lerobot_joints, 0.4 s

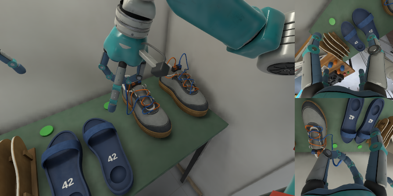R joints 27 31 -35 120 40 -99 6, 396 -150 258, 24 21 -95, 58 75 31, 0, tips 0 -4 113, 80 0 120, 0 7 114, -80 0 120. L joints 74 30 -69 84 -101 89 -23, 479 88 312, 0 0 -100, 0 -100 0, 126, tips 0 73 123, 73 0 123, 0 -73 123, -73 0 123. Torso joints 666. Base. Head -36 44. Camera 142 -48 463, 58 -42 -70, -59 -81 0
{"right_j1.pos": 26.7, "right_j2.pos": 30.5, "right_j3.pos": -35.2, "right_j4.pos": 120.3, "right_j5.pos": 40.4, "right_j6.pos": -98.7, "right_j7.pos": 5.8, "right_grip.pos": 0, "right_thumb_x.pos": 0.0, "right_thumb_y.pos": -3.6, "right_thumb_z.pos": 112.9, "right_index_x.pos": 80.3, "right_index_y.pos": 0.0, "right_index_z.pos": 119.7, "right_middle_x.pos": 0.0, "right_middle_y.pos": 7.0, "right_middle_z.pos": 114.1, "right_ring_x.pos": -80.5, "right_ring_y.pos": 0.0, "right_ring_z.pos": 119.7, "left_j1.pos": 73.6, "left_j2.pos": 30.0, "left_j3.pos": -69.0, "left_j4.pos": 84.4, "left_j5.pos": -101.2, "left_j6.pos": 89.2, "left_j7.pos": -23.0, "left_grip.pos": 100, "left_thumb_x.pos": 0.0, "left_thumb_y.pos": 72.7, "left_thumb_z.pos": 123.1, "left_index_x.pos": 72.8, "left_index_y.pos": 0.0, "left_index_z.pos": 123.1, "left_middle_x.pos": 0.0, "left_middle_y.pos": -72.8, "left_middle_z.pos": 123.1, "left_ring_x.pos": -72.8, "left_ring_y.pos": 0.0, "left_ring_z.pos": 123.1, "t1.pos": 665.6, "forward.pos": 0.0, "left.pos": 0.0, "turn_left.pos": 0.0, "pan.pos": -36.0, "tilt.pos": 44.4}

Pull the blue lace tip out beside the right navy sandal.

{"right_j1.pos": 26.9, "right_j2.pos": 33.0, "right_j3.pos": -44.6, "right_j4.pos": 118.9, "right_j5.pos": 37.3, "right_j6.pos": -96.3, "right_j7.pos": -5.0, "right_grip.pos": 0, "right_thumb_x.pos": 0.0, "right_thumb_y.pos": 2.9, "right_thumb_z.pos": 108.1, "right_index_x.pos": 80.0, "right_index_y.pos": 0.0, "right_index_z.pos": 119.9, "right_middle_x.pos": 0.0, "right_middle_y.pos": -3.3, "right_middle_z.pos": 107.0, "right_ring_x.pos": -80.2, "right_ring_y.pos": 0.0, "right_ring_z.pos": 119.9, "left_j1.pos": 73.6, "left_j2.pos": 30.0, "left_j3.pos": -69.0, "left_j4.pos": 84.4, "left_j5.pos": -101.2, "left_j6.pos": 89.2, "left_j7.pos": -23.0, "left_grip.pos": 100, "left_thumb_x.pos": 0.0, "left_thumb_y.pos": 72.7, "left_thumb_z.pos": 123.1, "left_index_x.pos": 72.8, "left_index_y.pos": 0.0, "left_index_z.pos": 123.1, "left_middle_x.pos": 0.0, "left_middle_y.pos": -72.8, "left_middle_z.pos": 123.1, "left_ring_x.pos": -72.8, "left_ring_y.pos": 0.0, "left_ring_z.pos": 123.1, "t1.pos": 665.6, "forward.pos": 0.0, "left.pos": 0.0, "turn_left.pos": 0.0, "pan.pos": -36.0, "tilt.pos": 44.4}
